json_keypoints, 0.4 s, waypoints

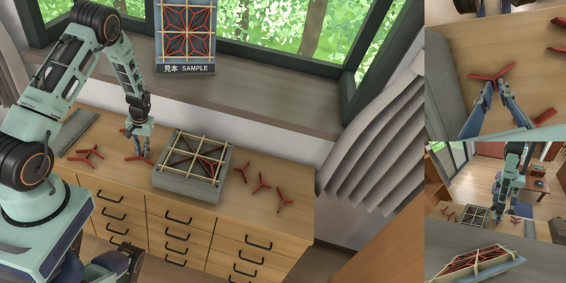R 492 -48 30, 0 0 -100, -13 99 0, 18. Base. Camera -269 -451 934, 71 11 -69, 26 -96 12
{"arm": {"points": [492.1, -48.1, 149.6, 494.3, -67.0, 29.6, 489.4, -29.4, 29.6]}, "base": [0.0, 0.0, 0.000]}

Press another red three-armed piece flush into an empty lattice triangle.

{"arm": {"points": [491.9, -48.2, 149.6, 493.1, -58.2, 29.6, 490.5, -38.3, 29.6]}, "base": [-0.2, 0.2, 0.000]}
